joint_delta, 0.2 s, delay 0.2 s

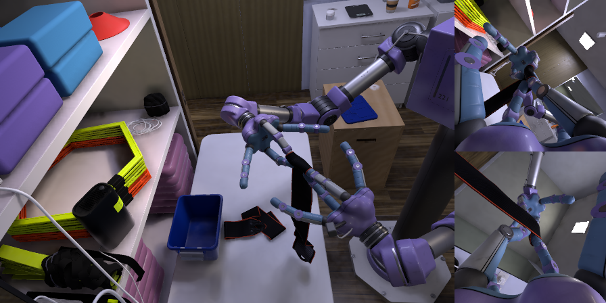R joints 51 15 69 142 -119 -15, 699 -133 530, 0 100 -6, 8 5 100, 4, tips 0 -12 179, 146 0 158, 0 12 179, -145 0 158. L joints 46 -5 71 125 -101 161, 699 -55 536, 0 -99 17, 24 17 96, 0, tips 0 5 181, 115 0 177, 4 -13 182, -115 0 177. Camera 1078 303 1140, -30 -66 -69, -83 54 -15

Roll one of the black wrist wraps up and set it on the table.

R487501494523529471496t500509500i500500500m500489501r499500500 Lt500489494i500500500m496519489r499500500
